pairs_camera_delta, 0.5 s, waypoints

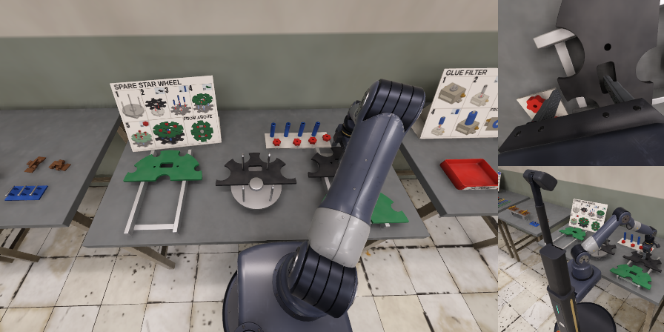R 398 -63 893, 0 58 81, 3 81 -58, 85. Base. Head -3 54. Camera 735, 0 -58 -81

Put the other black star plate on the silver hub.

position x=+0 y=-3 z=-4 rotation rx=-0.1 ry=-0.2 rz=-0.2 grip=-26
